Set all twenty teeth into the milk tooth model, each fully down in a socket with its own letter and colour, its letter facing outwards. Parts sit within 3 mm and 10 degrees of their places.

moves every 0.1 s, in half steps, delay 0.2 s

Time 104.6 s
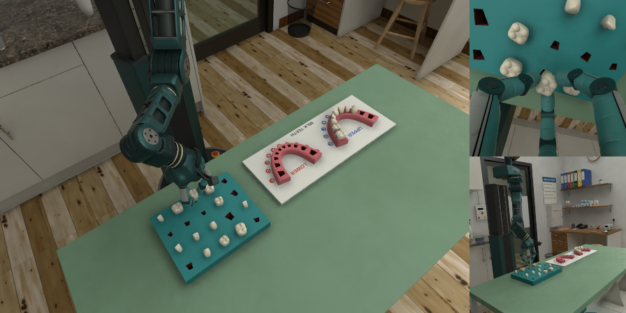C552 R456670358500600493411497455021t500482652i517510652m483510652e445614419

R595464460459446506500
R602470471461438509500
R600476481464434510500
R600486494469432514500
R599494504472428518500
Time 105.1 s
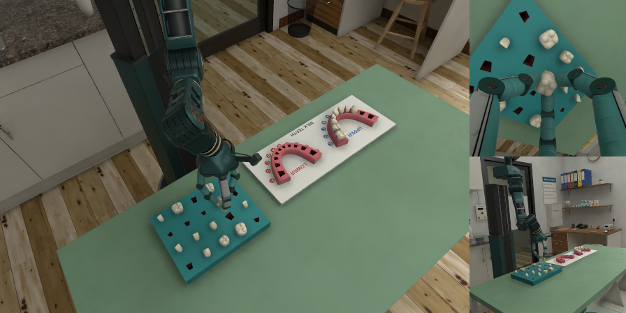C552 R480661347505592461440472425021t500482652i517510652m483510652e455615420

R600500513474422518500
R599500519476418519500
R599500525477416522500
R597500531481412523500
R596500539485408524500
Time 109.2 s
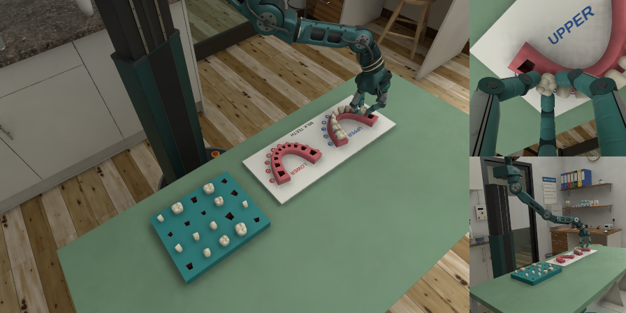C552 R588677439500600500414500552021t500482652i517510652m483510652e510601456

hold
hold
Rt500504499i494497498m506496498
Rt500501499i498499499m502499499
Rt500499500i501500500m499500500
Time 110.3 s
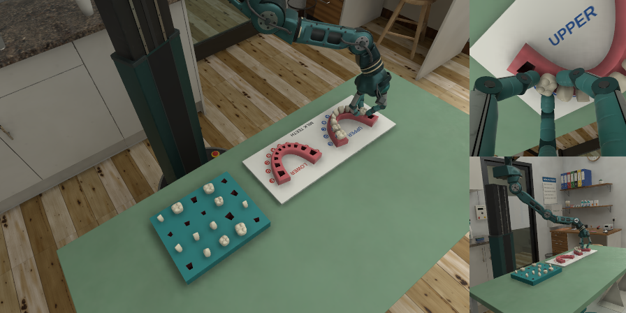C552 R588678439500600500414500552026t500479652i518511651m481511652e511600456

R500494500t500493501i506503501
R500484500t500493501i507504501m498501500
R500472500t500498501i503502501
R499466497t500501500i500500501
R498464487499510504500i498499500
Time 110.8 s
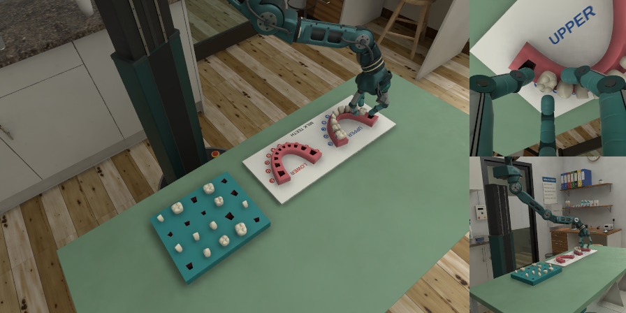C552 R588676439500600500414500552039t500472652i525514652m478513652e510601456

R496464469502522507500t500503500i498499500m501499501
R489466443508542507500t500505500i495497500m503498501
R477466417514562507500t500505500m504498500
R465468396518582504500t500505500i495497500m505497500
R454470386518594502500t500501499i498499499m502499499
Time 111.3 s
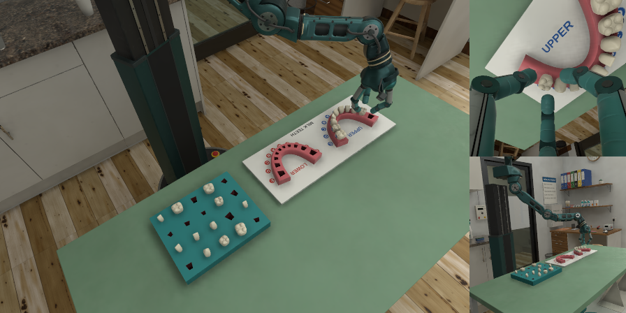C552 R587668433497600503424496565034t500476653i522513653m478513653e511600453

R442480385518600504500t500504498i494496497m506496497
R430492389514602507500t500502500i498499500m502499500
R423498395510604508500t500502500i497499499m502499499
R419500400507604509500t500504499i495497498m505497498
R416500403505604508500t500500501i500500501m500500501
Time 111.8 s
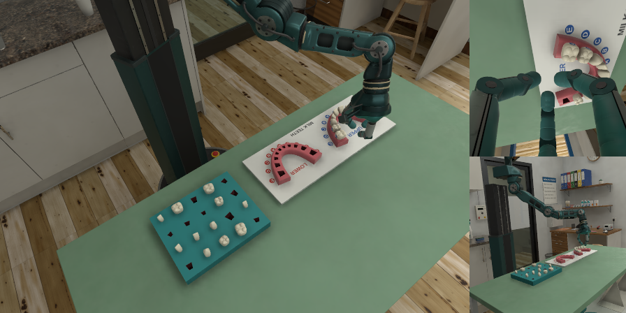C552 R572662402505598520508480598020t500482652i516509652m484509652e511594437

R415500407502602507500t500501500i499499500m501499500
R413500411500602506500t500498501i503502502m497502502
R409500416500602506500
R408500420498600506500
R407500423498600506500
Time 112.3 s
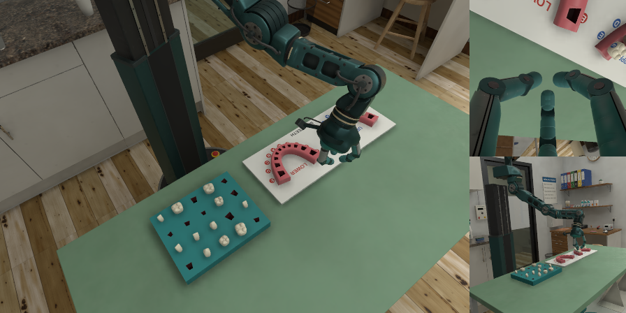C552 R552662379516598514580479557017t500483652i514508652m486508651e506589420

R404498429498598506500
R401498432497596503500
R400500436497594503500
R399500440497594501500
R400498442498594499500
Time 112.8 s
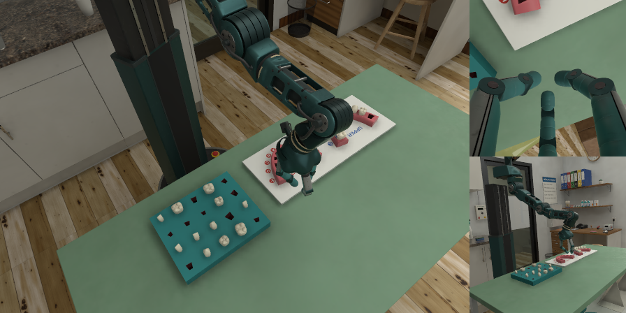C552 R524662357517598494592482464021t500482652i516509653m484509652e494587406

R396502447498594499500
R394500451498594499500
R391500454501592498500
R388500462501592496500
R386498469502592494500
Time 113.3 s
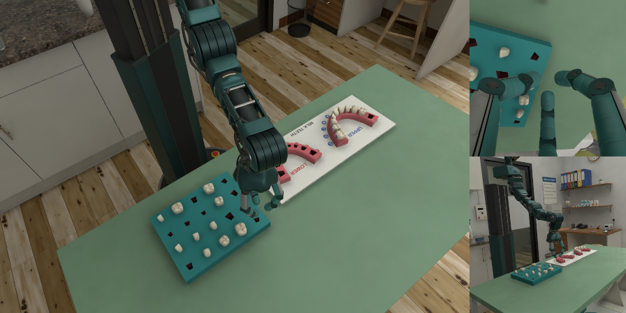C552 R497662342506598482532481407021t500482652i516509653m484509652e478587397

R383500481506590496500
R382498491508588495500
R382500502508588495500
R382502508511586493500
R384508522513584494500
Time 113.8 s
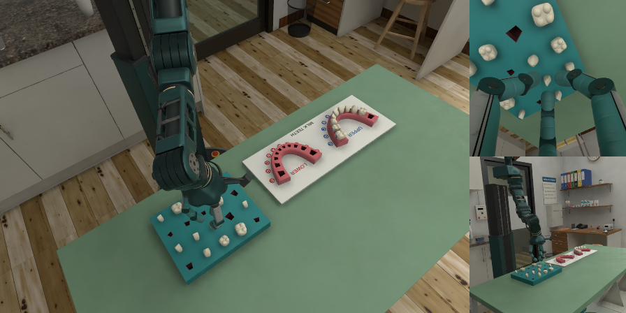C552 R466662336497599486452486413021t500482652i516509653m484509652e457590393

R388514534515582493500
R407522539513572492500
R426524533508558495500
R452524521501542496500
R471520511497528497500
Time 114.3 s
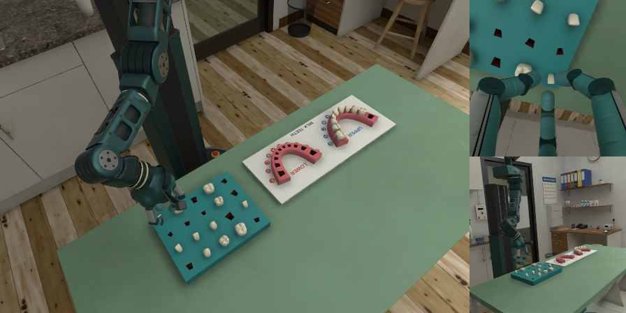C552 R438666344498600501406499466021t500482652i516509653m484509652e437597400

hold
R497504501
hold
hold
R500514500500502500500
R500528500500504500500
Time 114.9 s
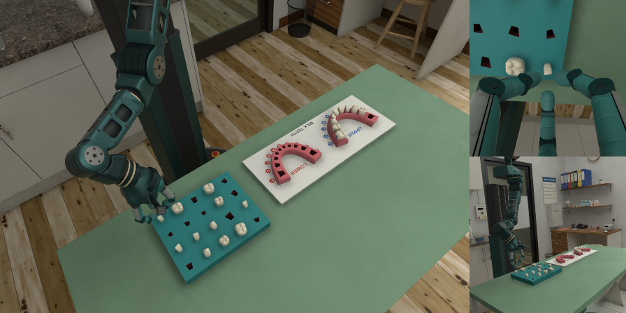C552 R433669346500600500402500482021t500482652i516509653m484509652e433602406

R500536500
R500538500
R500536500
R500530500
R500520500
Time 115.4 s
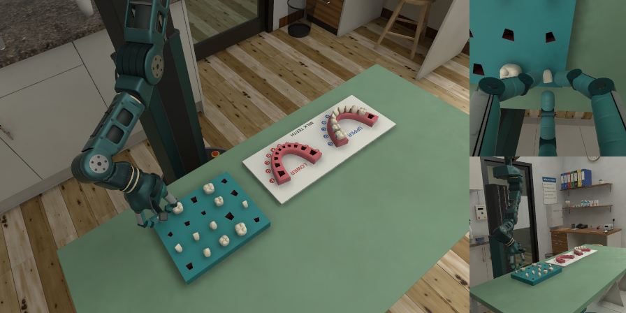C552 R433675346500600500401500484021t500482652i516509653m484509652e433600404

R500512500t500502500i497499500m502499500
R500504500t500505500i495497500m504498500
Rm504498500
Rt500505500i496497500m504498500
Rt500505500i496497500m504498500
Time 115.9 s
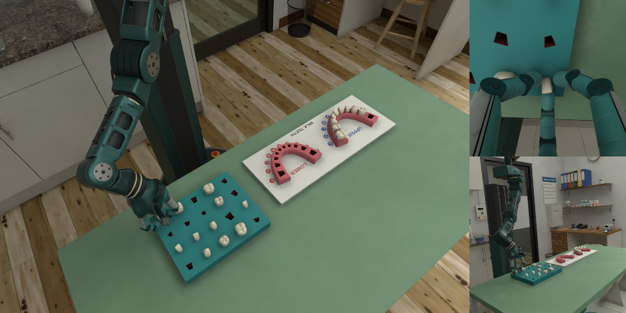C552 R433680345500600500401500484016t500484652i514508653m485508652e432597401

Rt500501500i499500500m501500500
Rt500503498i495497497m505497497
Rt500506496i491495495m509495495
hold
R499496502m507496496
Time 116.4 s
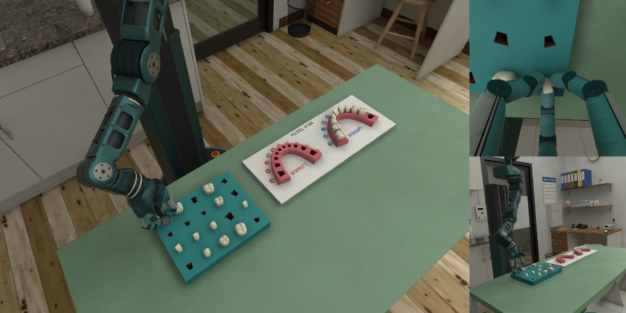C552 R433680346500600500401500484010t500487653i511506653m488507653e432597402

R501486503
R500472500
R502462501502500501500
R511458504504498499500
R526456505509498499500
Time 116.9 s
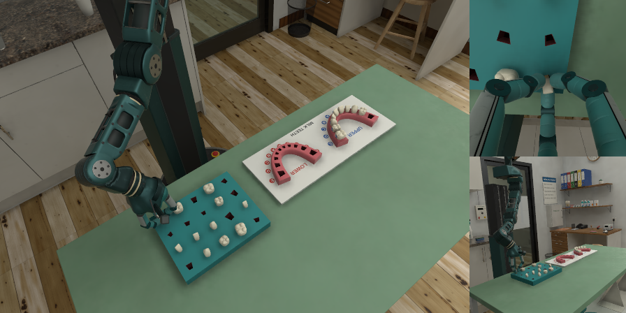C552 R433678346500600500401500484008t500488652i510506652m489506652e432600403

R550458508512498502500
R574460512512500507500
R594468522511502510500
R607474533509506512500
R611486547506508513500
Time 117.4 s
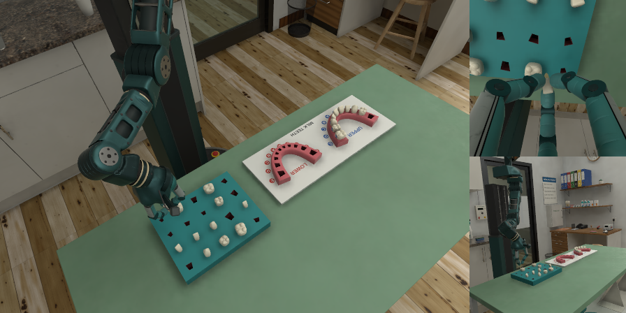C552 R442666348498600507401499483008t500488652i510506652m489506652e438603405

R609494557504510512500
R605500562503512510500
R604500565499514508500
R603502567495516507500
R600502570492518504500
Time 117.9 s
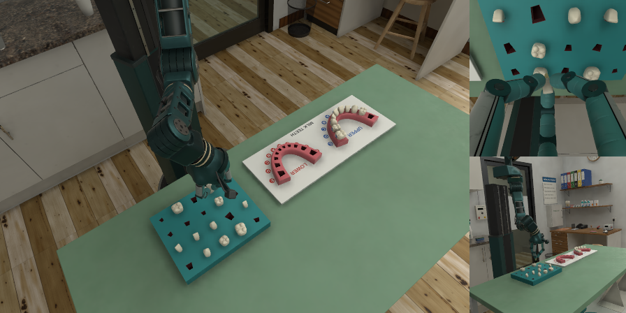C552 R470663360488598513401489490008t500488652i510506652m489506652e454612416

R595500573492518499500
R592500576491518497500
R587500576491518495500
R584500579490518492500
R579500582491518488500
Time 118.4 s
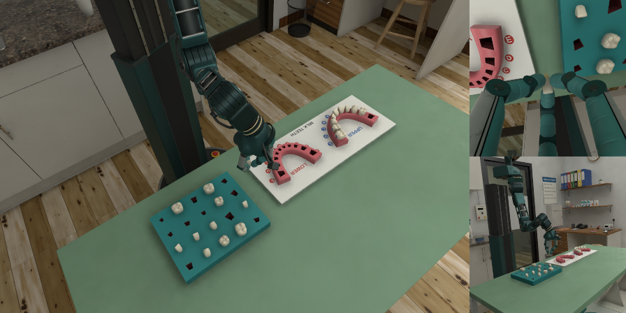C552 R496663379486599508401486507008t500488652i510506652m489506652e462620434

R572502582492516487500
R559506572494514487500
R544512561495510490500
R528516540498506493500
R518516521499504496500
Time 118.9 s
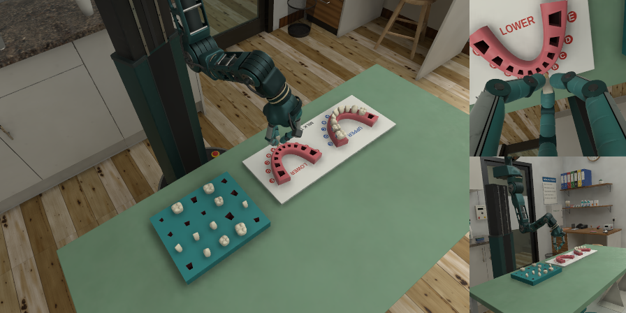C552 R516663399496600501403496523008t500488652i510506652m489506652e461625450

R509510510
hold
hold
hold
R497512497498494499500
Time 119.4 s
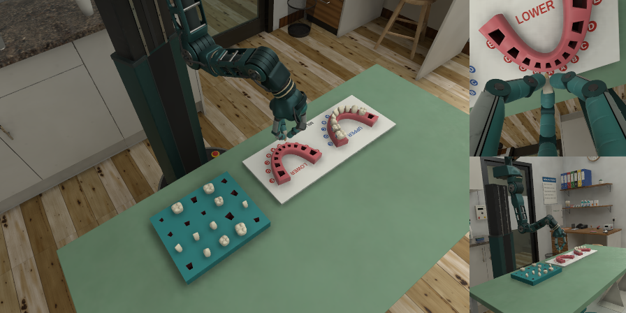C552 R521666405500600500403499526008t500488652i510506652m489506652e459626454

R496526494498490499500
R495532496500492500500
R499530497
R500528500
R501526503
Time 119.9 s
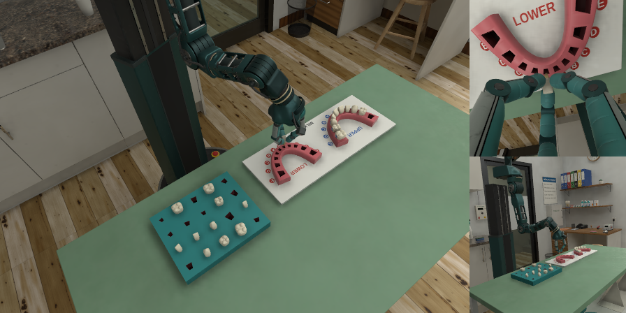C552 R520671404500600500402500521008t500488652i510506652m489506652e458626455

R501524503
R499522502
R500516500i492494495m506495496
R500510500
R500506500i493494495
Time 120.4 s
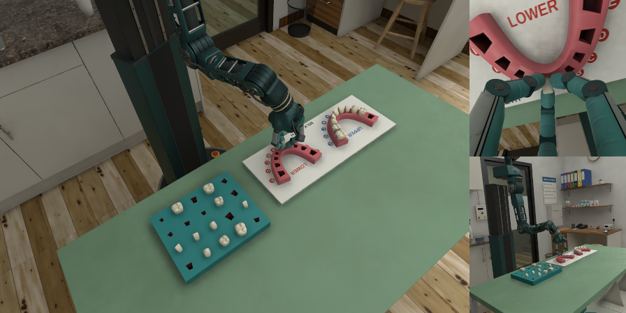C552 R521678405500600500402500521008t500488652i510506652m489506652e457626455

hold
hold
Rt500503499i496497498m503498499
Rt500500501i500500501m500500501
Rt500499500i501500500m499500500
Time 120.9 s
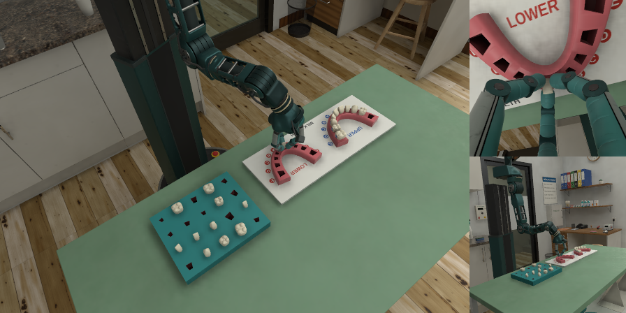C552 R521679405500600500402500521008t500488652i510506652m489507652e457626456

Rt500498500i501501500m499501500
Rt500497499i502501499m498501499
Rt500497500i503502500m497502500
Rt500497500m497502500
hold
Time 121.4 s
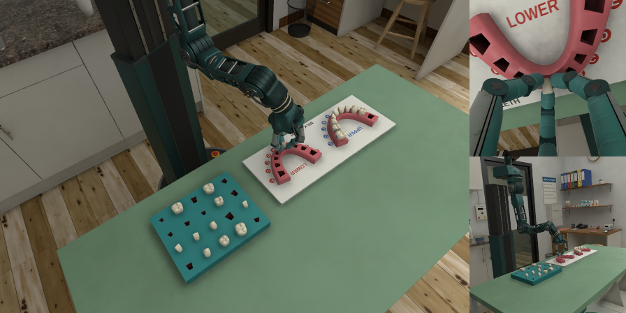C552 R521678405500600500402500521012t500486652i511507652m487507652e457626456

R500496500t500494501i506504501m495503501
R500488500t500493501i507504501m497502500
R500478500t500496501
R500468500i501501500
R498464493t500501500m500500501
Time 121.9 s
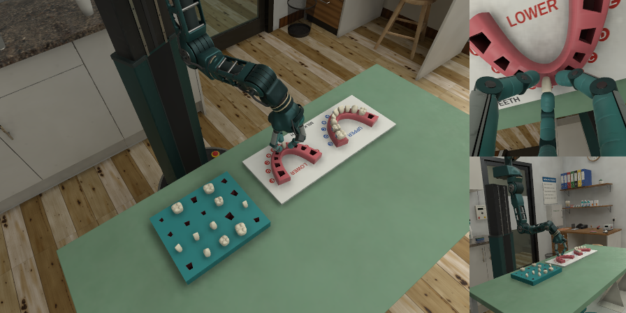C552 R520677405500600500402500521026t500479652i518510652m482510652e457626456

R496464482499502497500
R490468462499508497500t500502500i499499500m501500500
R480470437499512497500t500505499i494497498m505497498
R467476420499516497500t500502500i499499500m502499500
R454488411500520500500t500502499i498499499m503498499
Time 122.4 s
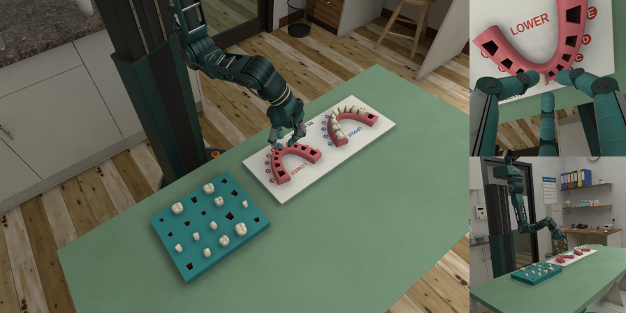C552 R519668399501600499403502525024t500480653i518510652m482510652e458625454

R444498407501520503500t500499500i501501501m499501501
R439500403501520503500
R437500405499520502500
R435498404499520502500
R436502413499520502500
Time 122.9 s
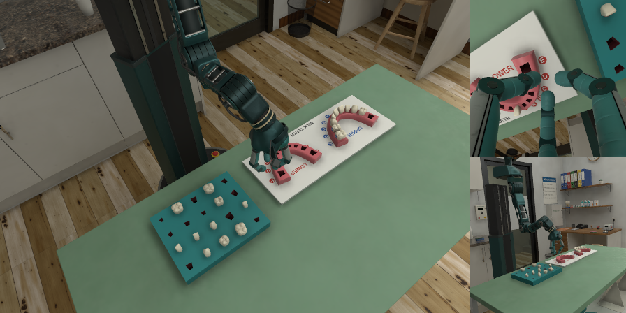C552 R505666375501600500409501541021t500482652i517510652m484509652e461623442

R442506430499516502500
R456512452499512502500
R472514471499508502500
R486512486
hold
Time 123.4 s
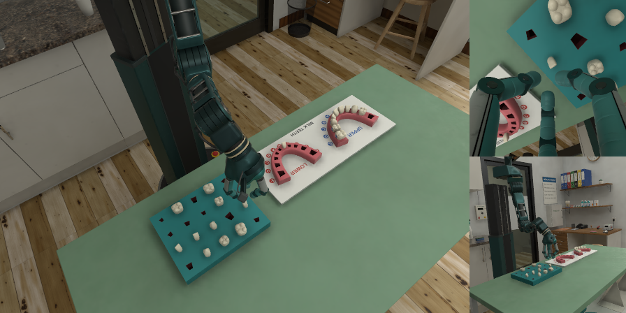C552 R492667357500600500415500553021t500481652i517510652m484509653e459619430

R501500498
hold
hold
R500514500500506500500
R501528498500512500500
R502538501500510500500
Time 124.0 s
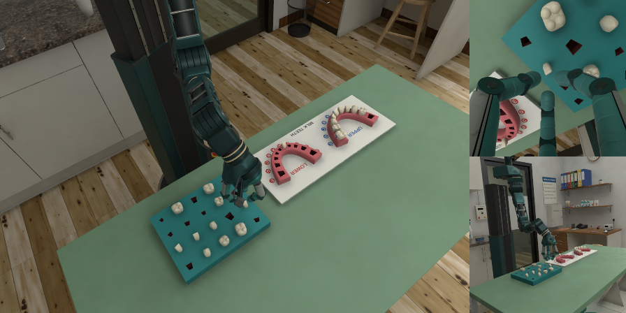C552 R490669355500600500416500555021t500481652i517510652m484509653e459619428

R502538501
R499536502
R500530500
R500522500
R500512500
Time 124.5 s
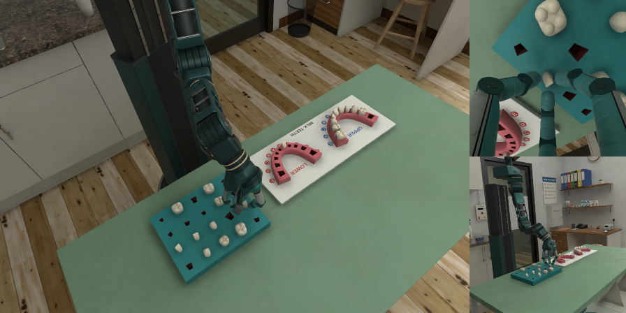C552 R490678355500600500420500560021t500481652i517510652m484509653e459619429

hold
R500504500
Rt500502500i498499500m502499500
Rt500504500i496498500m504498500
hold
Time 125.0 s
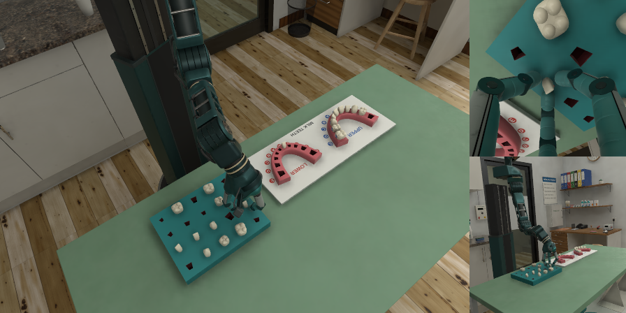C552 R490680355500600500420500559021t500481652i517510652m484509652e459619429

Rt500504500i496498500m504498500
Rt500504500i496498500m504498500
Rt500502500i496498500m501499500
Rt500501500i499499500
Rt500504498i495497497m505497497
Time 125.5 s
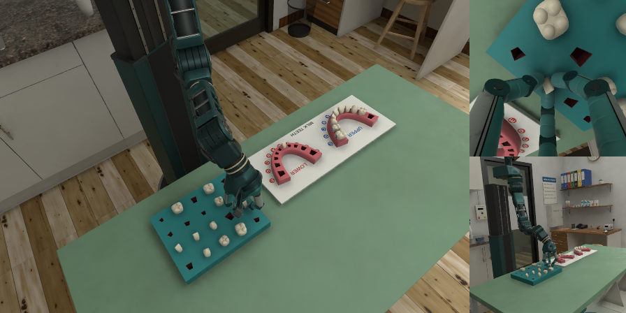C552 R490680355500600500420500559011t500486653i512507653m488507653e459619429

Rt500506496i492496495m509495495
R499496502t500506497
R499486502
R500472500
R501464503i494497497
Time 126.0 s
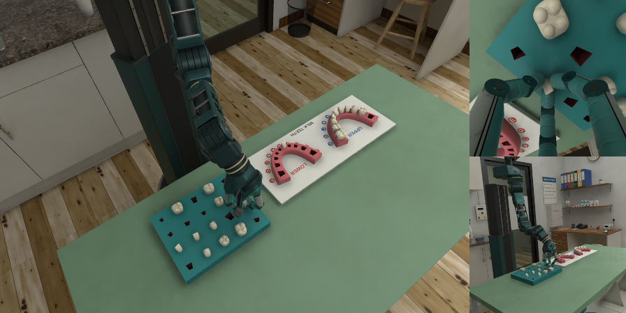C552 R490680355500600500420500560009t500487652i511506652m489507652e459619429

R508458507499498497500
R519456513499496497500
R533456531499494497500
R547460551498492499500
R559466572498488499500
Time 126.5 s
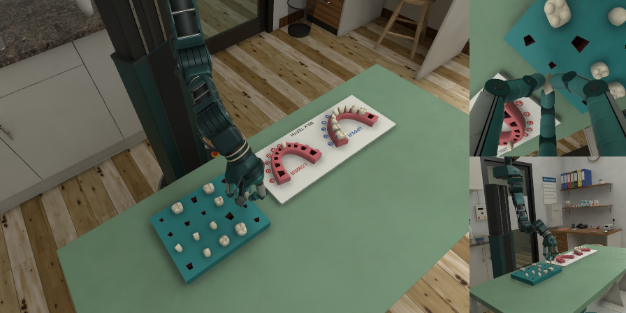C552 R493670357501600499419502558009t500487652i511506652m489507652e459619431

R562474586500488500500
R557486595502488501500
R551496599504488501500
R544500601504488501500
R541502598502488501500
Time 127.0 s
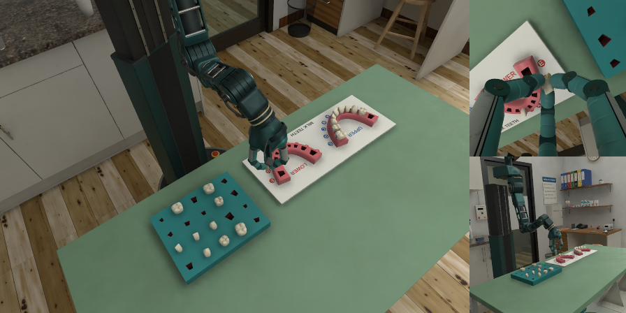C552 R506663376501600498414502550009t500487652i511506652m489507652e461623442

R533506584502488501500
R524512568502490501500
R515516546
R509516527502496501500
R504510512
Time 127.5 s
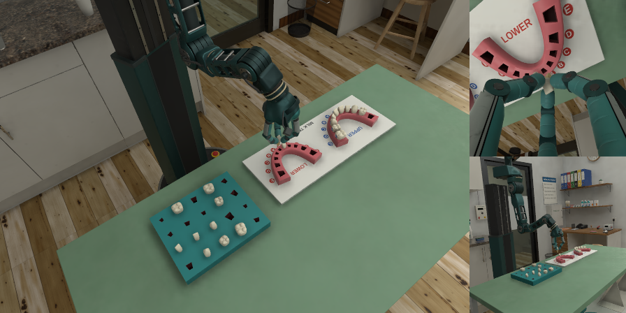C552 R516664401500600499409500541009t500487652i511506652m489507652e458626454

hold
hold
hold
R503512497m507494496
R506524496
R503532497m507494496
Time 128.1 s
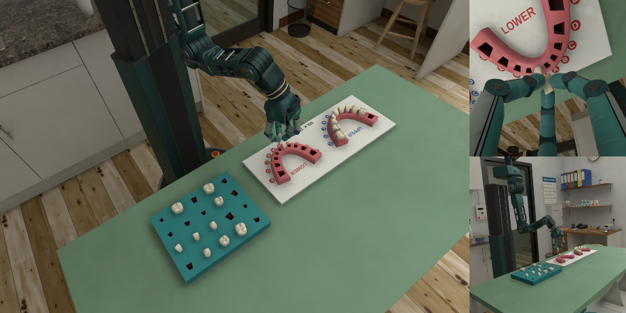C552 R517666403500600500408500539009t500487652i511506652m489507652e457626456

R501530498m507494496
R500530500m507494496
R497526501m507494496
R497524501m507494496
R497520501m507494496
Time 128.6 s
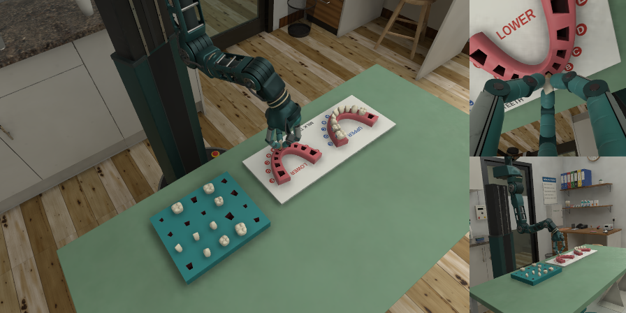C552 R518673402500600500408500539009t500487652i511506652m489507652e456626456

R497516501m507494496
R500510500m507494496
R500506500m507494496
Rm507494496
Rm507494496
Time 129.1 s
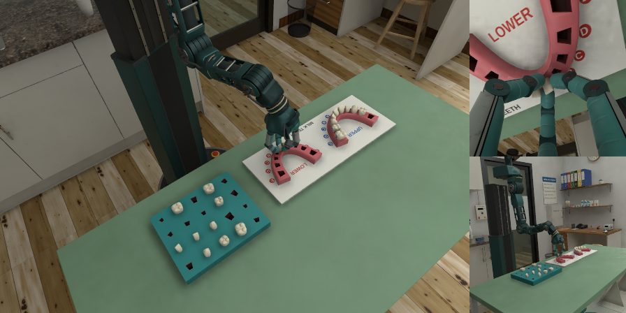C552 R517678403500600500408500539009t500487652i511506652m489507652e456626457

Rm507494496
Rt500504498i496498498m505495497
Rt500501499i498499499m502498499
Rt500499500i501500500m499500500
Rt500499500m499501500
Rt500498500i502501500m498501500
Rt500497500i502501500m498501500
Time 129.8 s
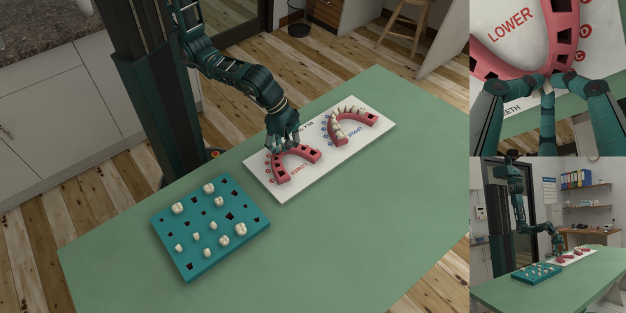C552 R517678403500600500408500539011t500486652i511507652m488507652e456626457

Rt500497500i503502500m497501500
Rt500497500
R500500500t500496500i503502500m496502500
R500492500t500495501i504502501m495503501
R500482500m496502501
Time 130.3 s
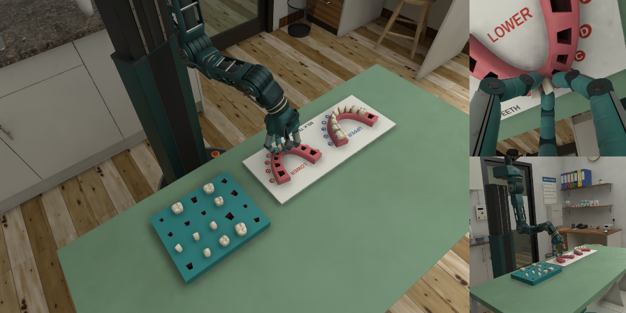C552 R517679403500600500408500539016t500484652i514508652m486508652e456626457

R500472500t500499501m499501501
R499466497
R496464488501502498500
R491466473499504497500t500501499i499499499m502499499
R479468446498508499500t500501500i499500500m502499500
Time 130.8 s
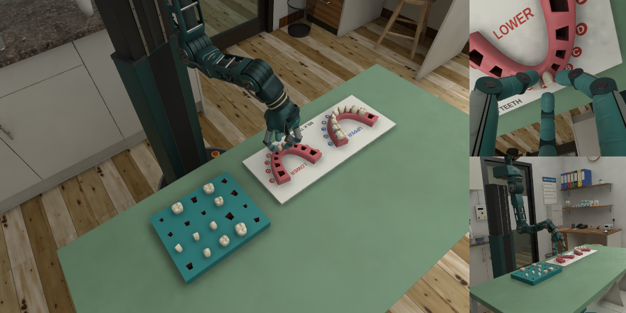C552 R517673402500600500408500539026t500479653i518510652m481511653e456626457

R469474423500510500500t500501500
R451484406501512503500
R439494399503514503500
R429498397503514503500
R426498399503514503500
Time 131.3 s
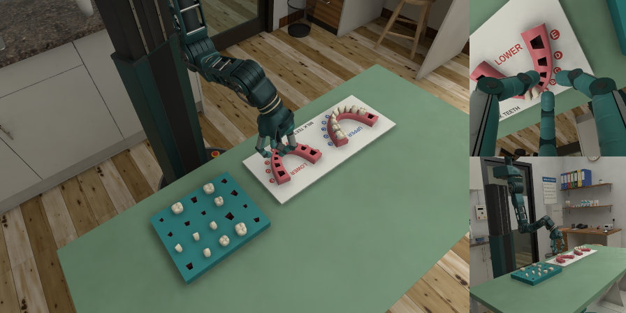C552 R512666390501600499411501545023t500480653i517510652m483510653e459625449

R422498399501514503500
R417500400499514502500
R412500402500512500500
R409500405498512499500
R403500409496512499500
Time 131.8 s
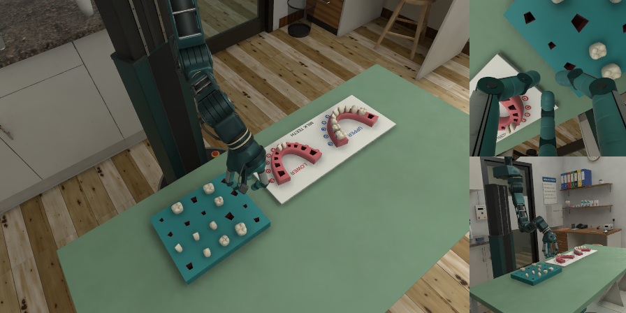C552 R490666360499600503418498557023t500480653i517510652m483510653e459620431

R402500418496512499500
R412502432496512499500
R429508449497510501500
R452514468497508501500
R473514482
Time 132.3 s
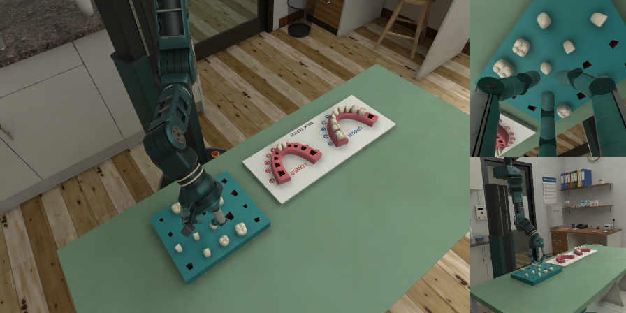C552 R466666337501600501425500566023t500480653i517510652m483510653e451611414

R488508491497502501500
hold
hold
hold
R499514502500506500500
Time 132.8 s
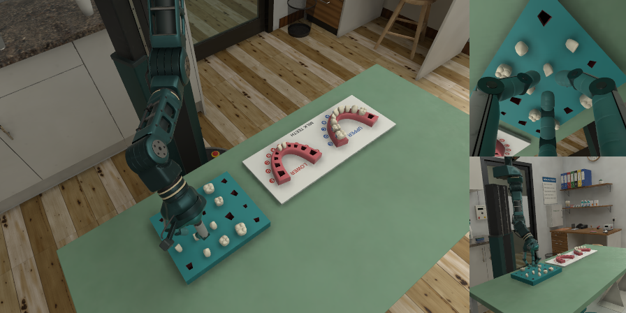C552 R458669332500600500427500569023t500480653i517510652m483510653e448608410

R499530502500510500500
R501538503
R502538501
R500536500
R500530500
